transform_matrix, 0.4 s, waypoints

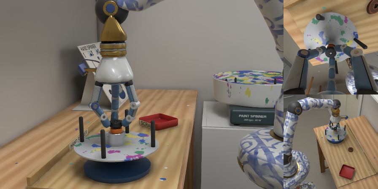R 543 141 131, 0 1 -100, -83 -56 0, 30, tips 0 -22 146, 22 8 146, -17 15 146. Camera 436 918 351, 6 -98 -20, -100 -5 -2
matrix: 0.563 -0.826 -0.002 0.543 -0.826 -0.563 0.007 0.141 -0.007 -0.003 -1.000 0.131; gripper: 0.030; thumb: 0.000 -0.022 0.146; index: 0.022 0.008 0.146; middle: -0.017 0.015 0.146

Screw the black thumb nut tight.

matrix: 0.523 -0.852 0.001 0.557 -0.852 -0.523 0.007 0.082 -0.005 -0.005 -1.000 0.167; gripper: 0.053; thumb: 0.000 -0.036 0.147; index: 0.032 0.017 0.146; middle: -0.030 0.019 0.146
